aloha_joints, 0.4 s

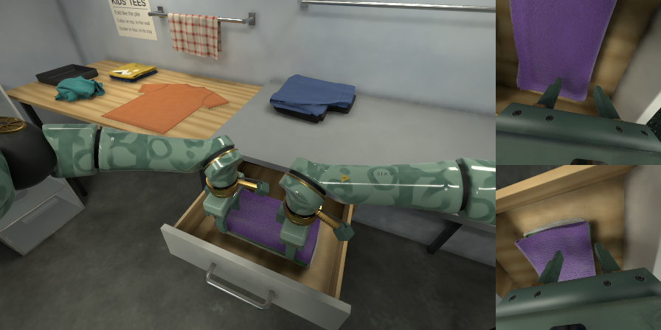R joints 101 17 -107 94 -126 87 160, 524 -54 768, 11 -3 -99, -95 28 -11, 60. L joints 103 25 -108 88 -119 80 117, 570 111 767, 10 -2 -99, -95 28 -10, 60. Torso joints 209. Base. Head 8 40. Camera 210 12 1252, 76 11 -64, 14 -99 0
[1.789, 0.433, -1.886, 1.544, -2.077, 1.395, 2.034, 0.54, 1.768, 0.304, -1.860, 1.639, -2.207, 1.525, 2.800, 0.55, 0.209, 0.000, 0.000, 0.000, 0.141, 0.698]

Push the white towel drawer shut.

[1.887, 0.451, -1.883, 1.618, -2.030, 1.452, 2.041, 0.54, 1.874, 0.342, -1.847, 1.714, -2.137, 1.574, 2.787, 0.55, 0.210, 0.000, 0.000, 0.000, 0.142, 0.698]
